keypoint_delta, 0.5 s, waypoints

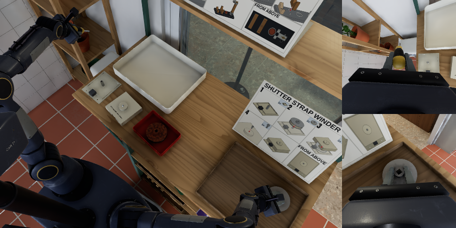R 455 1110 188, 77 60 21, 26 0 -97, 28. L -417 790 838, 5 71 70, 62 53 -58, 28. Base. Camera 1157, 0 88 47, 100 0 0

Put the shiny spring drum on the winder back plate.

R501478500507500473492500526 L500500500482484516518514483 B500500500
